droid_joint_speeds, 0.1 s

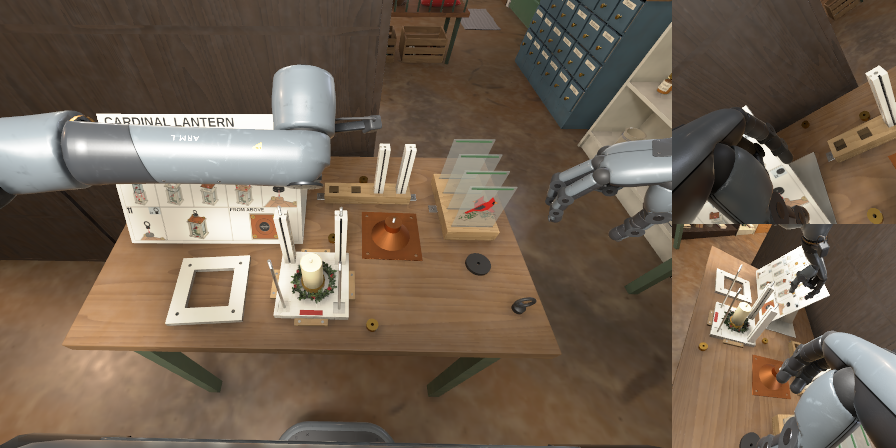R joints 79 131 -74 135 140 -57 -48, 385 -331 1168, 0 1 -100, 50 86 0, 56, tips 17 10 123, 27 83 125, 6 83 125, -13 40 67. L joints 76 53 -77 121 48 -87 98, 562 51 1095, 0 1 -100, -98 -21 0, 28, tips 17 -16 123, 26 -77 125, 6 -44 75, -13 -41 66. Torso joints 747. Base. Head 1 53. Camera 125 1 1494, 60 1 -80, 2 -100 0

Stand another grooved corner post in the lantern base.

[-0.10, -0.03, -0.13, 0.05, -0.08, 0.18, -0.09, 0.41, 0.000, 0.000, 0.000, 0.000, 0.000, 0.000, 0.000, 0.000, 0.000, 0.000, 0.000, 0.000, 0.16, -0.84, -0.27, -1.13, -0.09, 0.31, -0.08, 0.70, 0.000, 0.000, 0.000, 0.000, 0.000, 0.000, 0.000, 0.000, 0.000, 0.000, 0.000, 0.000, 0.070, 0.000, 0.000, 0.00, 0.00, 0.00]
